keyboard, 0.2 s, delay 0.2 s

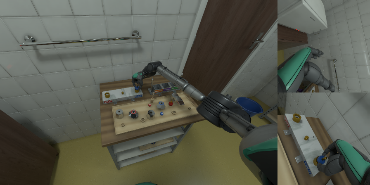R 2 480 560, 0 100 1, -75 -1 66, 14, tips 18 27 124, 15 67 125, 7 45 70, -10 42 62, -22 41 56. L -509 109 -19, 25 -17 95, 86 -41 -30, 96, tips 15 12 123, 21 -106 124, 4 -106 125, -13 -107 122, -28 -104 102. Base. Head -16 38. Camera 549, 2 69 72, 100 -3 0

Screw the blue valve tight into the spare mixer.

R> x3 thumb -12 6 0 index 12 -6 0
